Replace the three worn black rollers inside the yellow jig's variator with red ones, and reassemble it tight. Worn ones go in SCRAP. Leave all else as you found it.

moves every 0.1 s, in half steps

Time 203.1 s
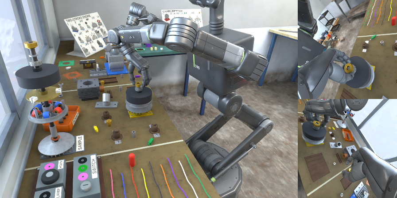C530 R469592527500600500437500422011t515528624i515565625m506543574r490540566l479539559e504570618 L487607465500600500412500547030t517476625i524431625m507431625r490458556l478458551e525547434

Lt499505500i499496500m500496500r500502502l500501501
Lr500502506l501502505
Lr500501505l500501504
L503498499500498500500t499501500i500499500r500500504l500501503
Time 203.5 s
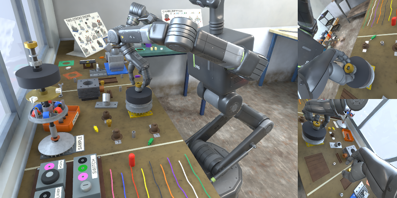C530 R469592527500600500437500422011t515528624i515565625m506543574r490540566l479539559e504570618 L487607465500600500412500547038t516480625i524427625m507427625r490460560l478460555e525547434

L503498499500466500500i500499500r500500502l500500502
L503498499502424501500r500500502e494536467
L503500499502392501500r500500502l501500502e495562435
L502500496500380500500r500500502e503562421
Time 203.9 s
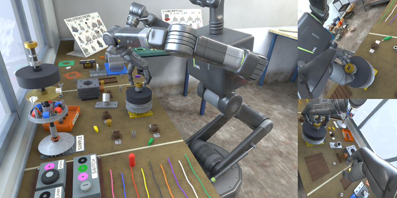C530 R469592527500600500437500422011t515528624i515565625m506543574r490540566l479539559e504570617 L487607465499600500400499507039t515480625i524426625m507427625r490460563l478460557e525553427

L504500495501378498500r500500502l500500502
L503496497500376500500r500500502l500500502
L504498500500378500500r500500502e546520402
L504498500500378500500e557526398
